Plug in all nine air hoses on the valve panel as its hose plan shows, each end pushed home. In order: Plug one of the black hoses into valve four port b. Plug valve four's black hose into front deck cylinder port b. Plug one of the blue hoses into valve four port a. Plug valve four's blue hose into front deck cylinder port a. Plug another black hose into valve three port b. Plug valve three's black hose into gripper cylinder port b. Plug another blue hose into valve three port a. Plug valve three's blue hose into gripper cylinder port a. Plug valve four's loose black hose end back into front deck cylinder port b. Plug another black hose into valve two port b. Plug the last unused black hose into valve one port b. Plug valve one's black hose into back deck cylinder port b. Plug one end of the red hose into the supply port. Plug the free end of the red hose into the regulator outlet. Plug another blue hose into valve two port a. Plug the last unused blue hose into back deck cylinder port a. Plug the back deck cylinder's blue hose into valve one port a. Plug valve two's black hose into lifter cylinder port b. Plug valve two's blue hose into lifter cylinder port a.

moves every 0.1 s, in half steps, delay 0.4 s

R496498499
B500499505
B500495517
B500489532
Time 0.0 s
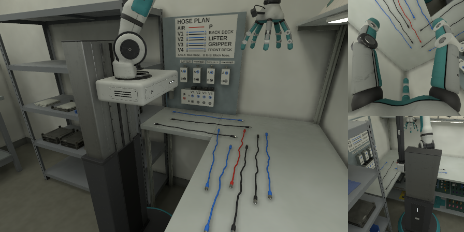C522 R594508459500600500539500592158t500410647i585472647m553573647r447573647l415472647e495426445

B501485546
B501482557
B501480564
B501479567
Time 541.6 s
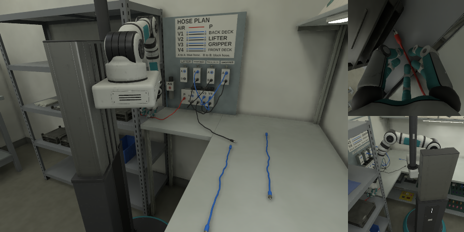C522 R445627583460585535564553444032t500477647i521493647m510522645r488522646l478493647e465484512

R473502523505508504500m501497500
R477502520503508502500
R485500514
R491498506502500501500
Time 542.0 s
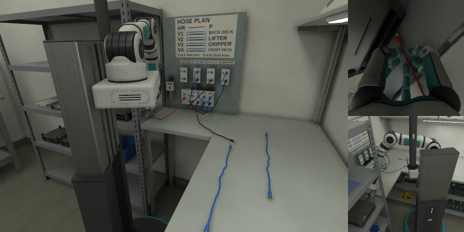C522 R441628586459583539560556443031t500477647i521493647m513522647r487519647l478493647e463487513

hold
hold
R501498498
hold
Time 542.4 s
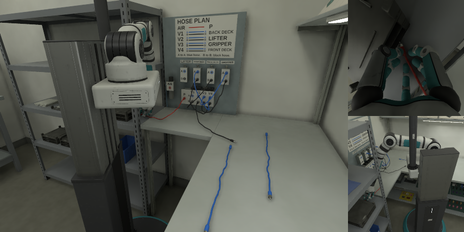C522 R437629590460581542556558441030t500477647i521493647m513519647r487519647l478493647e460489514

hold
R494498501497502498500t500501500m500499500r500499500
R489498504494504495500t500502500i498501500m499497500l502501500
R487496508496506495500t500503499i496501499m498496499r502497499l503501499
R490496507498504496500t500506497i492503496m495493496r504494496l508503496
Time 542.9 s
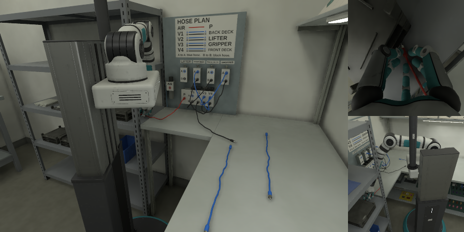C522 R436629591459581542556559442030t500477647i521493647m513519647r487519647l478493647e460489514

R495498504497502498500t500503500i498501500m498498500r501498500l502501500
R501500498497502498500t500501500i499501500m499499500r500499500l501500500
R502500494t500502499i497501499m498497498r502497499l503501499
R502500494t500501501i499500501m500499501r500500501l500500501
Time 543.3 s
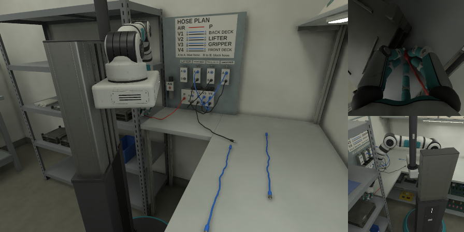C522 R434629593463584541556555438023t500480646i518494646m511516646r488516645l482494646e457488514

Rt500503501i497501501m498498501r502498501l502501501
Rm499499502l501500502
Rt500504500i497501500m498497500r502497500l504501500
Rr503496500l504501500
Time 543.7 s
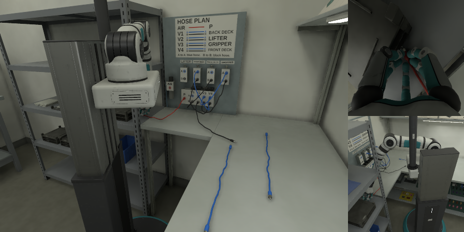C522 R434629592465585540556553437018t500483645i516495645m509513645r489514645l484495645e456488514

Rt500504499i495501498m496496498r503496498l504502498
Rt500501500i499500500m498499500r501500500l501500500
Rm498499499r502499499l501500500
R502496497m498500500r503499500l500500501
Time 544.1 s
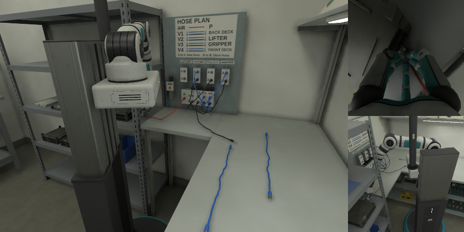C522 R434629592465585540556553437013t500486647i513496646m509511647r490512647l486495646e457489514

R504494495
R505490494
R509484492r504498499
R516474489m497499499
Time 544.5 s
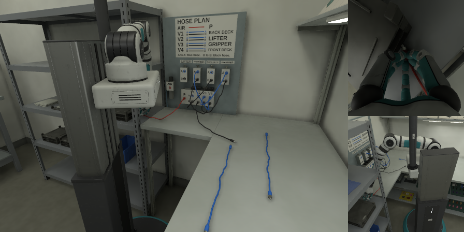C522 R434629592465585540556553437011t500487647i512496646m509511647r490512647l487496647e457488514

R521466486m496499498
R525458483r504497499
R528456483r504497498
R525460483m496500498
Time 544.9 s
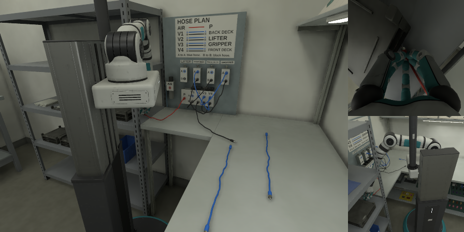C522 R437626591465585540556553437011t500487647i513496646m509511648r491511647l487496647e458485513

R520470487m495500498
R512482491
R505490496
R501496496m495500499r504498497
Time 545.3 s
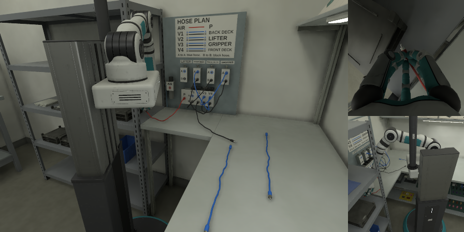C522 R442617588465585540556553437010t500487647i512496646m509510647r492510648l487496647e461476510

hold
Rm494500499
Rr505498497
hold
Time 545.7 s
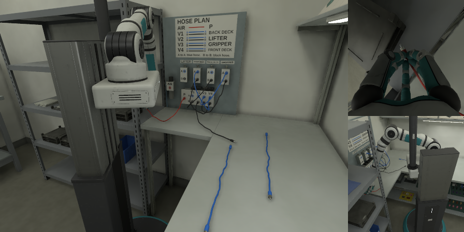C522 R444614588465585540556553437010t500487647i512496646m509510647r492510647l487496647e462474509

hold
Rr506497497
hold
Rr507497497
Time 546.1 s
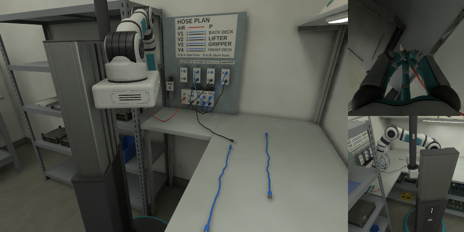C522 R444614587465585540556553437010t500487647i512496646m507510647r491511647l487496647e462474509

hold
hold
Rr508497497
R498500499m496500498
R490512503r508497496
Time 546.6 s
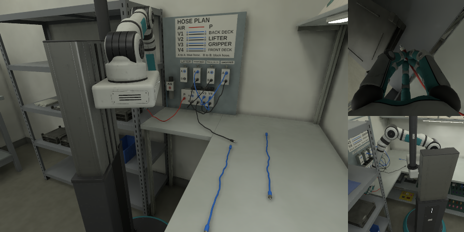C522 R444614587465585540556553437010t500487647i512496646m507510647r491511647l487496647e462474509

R481526508
R470540513
R466546515m494500498
R473542510
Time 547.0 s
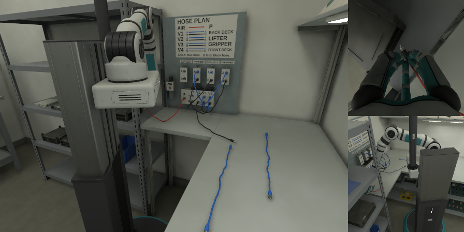C522 R443615588465585540556553437010t500487647i512496646m508510647r492511647l487496647e462475510

R484532505
R490520503
R494510501500500500500t500498500i502500500m495501498r506499496l498499499
R498504499t500494500i505499500m497505499r504502497l495498500
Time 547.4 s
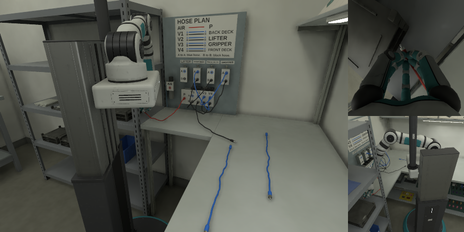C522 R437624591465585539556553437010t500487647i512496646m508510646r492510647l487496647e458485513

R500502497t500493500i507498500m499508499r502505497l493498500
Rt500494500m500508499r501505497
Rm500507499r501504497
Rm501505500r500502499
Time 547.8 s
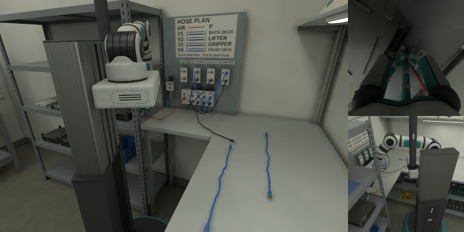C522 R435628592465585539557553437010t500487647i513496646m508510646r492511646l487496647e457488514

hold
Rm501501501r499501501
R501500498m502499501r497500502
R500502500m502497501
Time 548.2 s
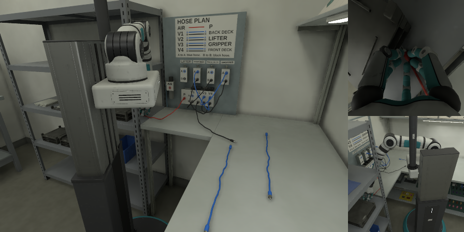C522 R435629592465585539557553437024t500480647i519494646m509518645r491517644l481494647e457488514

R498502499r497499503
R498500499
R498500499
hold
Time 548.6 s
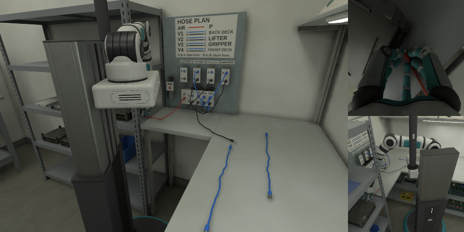C522 R435629592465585539557553437026t500479647i520494646m511520646r490517645l480494647e457489514

hold
Rr500501500
R502498494500504500500m500499501
R503498490500506500500t500502500i499500500r501499500l502500500
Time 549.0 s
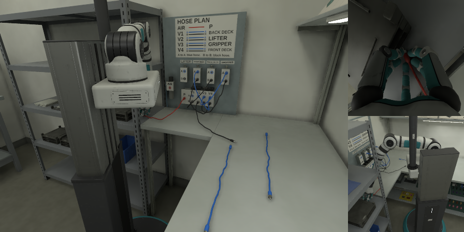C522 R434630592465585539557553437025t500479647i520494646m512517646r488516647l480494647e457489514

R504498491t500502499i498500499m500499499r502498499l502501499
R502498494500502500500t500505498i493502497m496496497r505494497l507502497
Rt500507497i491503495m494493495r506492495l510503495
Rt500504498i494502497m496496497r504495497l506502497
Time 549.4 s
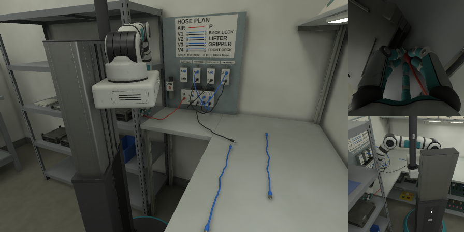C522 R434630592465585540555553435024t500479647i520494646m512516647r488516647l480494647e456488514

R502500497t500499502i502499503m500502502r500501502l498499502
R504500495t500500503i502499504m499501503r501500503l499500504
Rt500501502i501500503l499500503
Rt500503501i497501501m497497501r502498500l502501501
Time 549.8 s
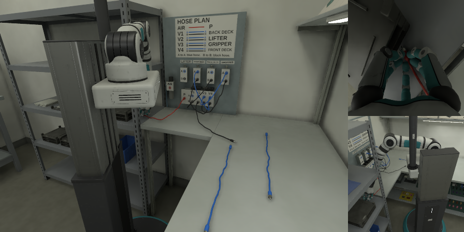C522 R435630591466585540555553435013t500485644i513496643m510512644r491511644l488496644e456488514

Rt500503498i496502498m496497498r504496497l504501498
Rt500506497i491503495m493493495r507492494l509503495
Rt500501500i499500500m497499499r503499499l501500500
R502494497t500499501l499500501
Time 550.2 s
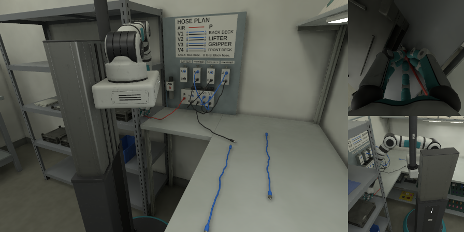C522 R435630591466585540554553435015t500486647i514495647m511513647r490512648l486496647e457488514

R505488494t500501499i499500499m496498498r504498498l502501499
R508484493t500499500i500500501m497499499r503500499l499500500
R514476491
R520464487t500500501i501500501m496499500r504500500
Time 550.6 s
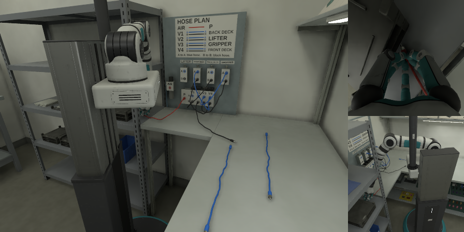C522 R435630591466585540555553435010t500488646i511497645m510510646r491510646l489496646e457488514

R522456487r504500499
R522456487r505500498
R521462488m496498499
R517470490m496498498r506499498
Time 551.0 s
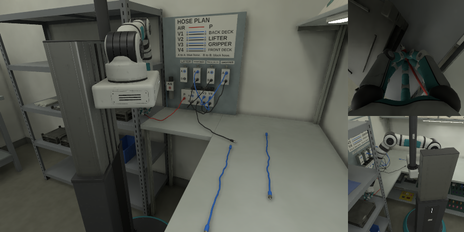C522 R438625590466585540554553435012t500487647i512496647m510511647r490511647l488496647e459483512

R510480493m496498498r507499498
R504490495
R501496496m495498498
Rm495498497r508499497
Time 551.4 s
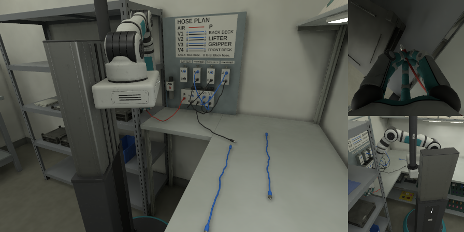C522 R442617588466585540554553435012t500487647i513496647m509511648r490511647l487496647e461475510

hold
Rm494498497
Rr508499497
Rm493497497r508499497
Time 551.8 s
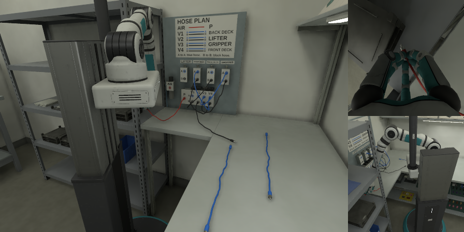C522 R443615587466585540554553435011t500487647i513496647m509511648r490511648l487496647e462474509

Rt500500499r509499497
R505494496500504503500
R513486492499510504500r509499496
R523478490497516508500m492497496
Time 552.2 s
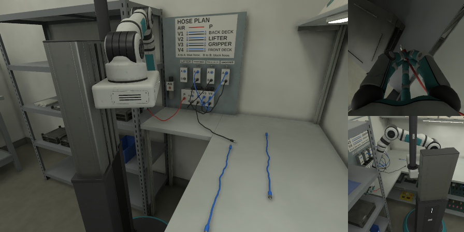C522 R443615587466585540554553435011t500487647i513496647m509511647r491511647l487496647e462474509

R531470485495522514500r509499496
R538464483495526516500
R543460482495528516500m492497496
R543460482494530518500m491497497r510499497
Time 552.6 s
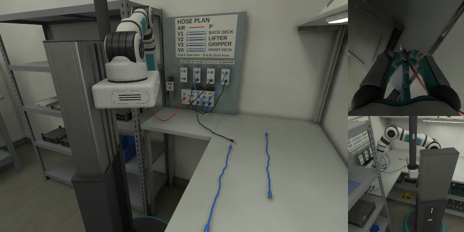C522 R445613587466584541550553432011t500487646i513496647m509511647r491511647l487496647e463471508

R542460484496530519500
R544458488497530520500t500500501
R544458488497530520500m491497496
R545458493498532519500r511499496
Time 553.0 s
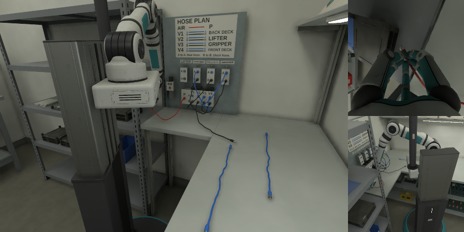C522 R453606584465582545531555423011t500487646i513496647m509510647r491510647l487496647e468466505

R546458499498532519500m490497496l501500500
R545458503500530520500t500500499
R546458512503528520500r511499495
R547462517504528521500t500501499
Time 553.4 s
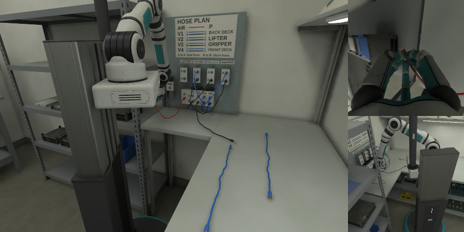C522 R464596582464578552499555417011t500487647i513496647m509510647r491511647l487496647e475458499

R544464525504530521500r512498495
R541476535506528522500m490498496
R539490549507526525500
R532502551504522521500m490498495
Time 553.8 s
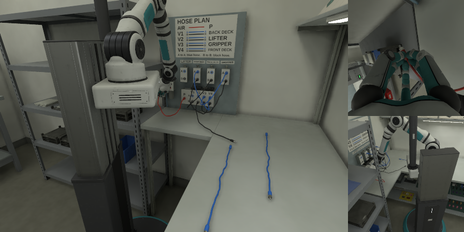C522 R473588584465573559475554419011t500487647i513496647m508510647r491511647l488496647e479455496

R521506543504514515500r513498495
R511504528504508508500
R507500518
R503498510
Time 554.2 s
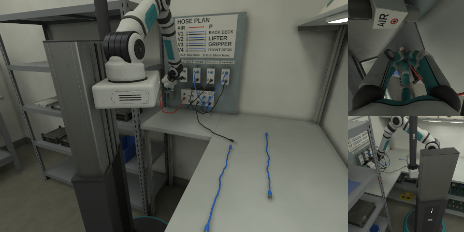C522 R483583594467564570447548431010t500487646i513496647m508510647r491511647l488496647e484460497

R500500503
Rm489498496
hold
Rr513497494
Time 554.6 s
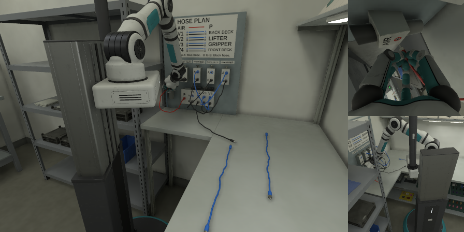C522 R486584601467561572441546434010t500487646i513496647m508510646r492511647l488496647e485463499

hold
Rm488497496
R499496502497502500500
R502496507492506504500r513496494
